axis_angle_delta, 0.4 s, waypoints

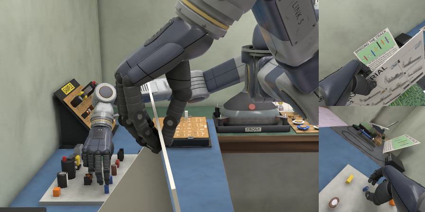R 528 111 56, -3 7 -100, -24 97 8, 25, tips 15 27 125, 23 67 126, 6 67 125, -10 40 66, -21 39 60. L 170 716 377, -3 -10 -99, -97 -24 5, 0, tips 15 -39 124, 21 -52 125, 4 -50 124, -12 -48 121, -28 -50 109. Base. Camera 7 1209 531, 30 -93 -22, -95 -30 -3

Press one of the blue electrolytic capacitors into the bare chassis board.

right position: -0.1 -0.1 -1.7; rotation: 0.71 -0.70 0.00 1.0; gripper: 1.8; thumb: 0.0 0.5 0.0; index: 0.0 -0.6 0.0; middle: 0.0 -0.4 0.0; little: -0.1 0.0 -0.1
left position: 0.0 0.0 0.1; thumb: 0.3 -3.4 -1.8; index: -0.2 2.4 -1.4; middle: 0.1 1.0 -0.6; ring: 0.1 0.3 -0.2; little: 0.0 0.0 0.0
base: 0.0 0.0 0.0
